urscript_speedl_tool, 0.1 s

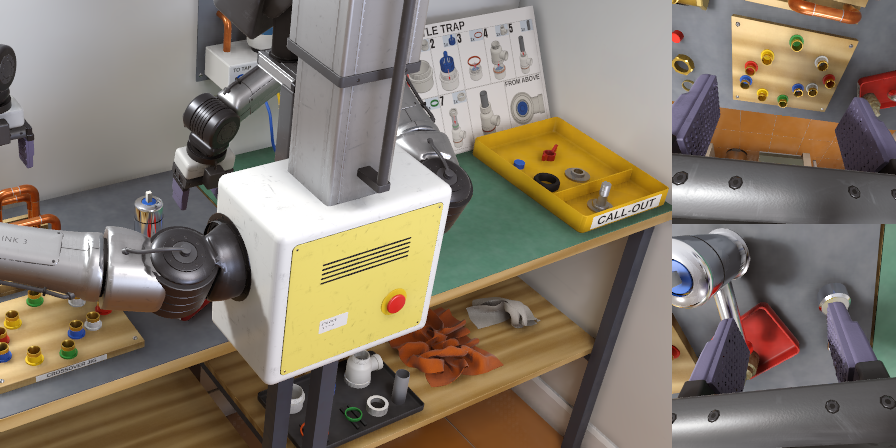R -142 1022 1577, -12 98 17, 83 0 56, 64. L -455 894 1417, 0 100 0, 83 0 56, 94. Camera 1172, 6 56 83, 99 -11 0

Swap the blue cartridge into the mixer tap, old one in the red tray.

speedl(in_tool([-0.145, 0.152, 0.128, -0.06, 0.35, -0.02]), a=5) # right
rq_move(82) # right
speedl(in_tool([0.000, 0.000, 0.000, 0.00, 0.00, 0.00]), a=5) # left
rq_move(0) # left
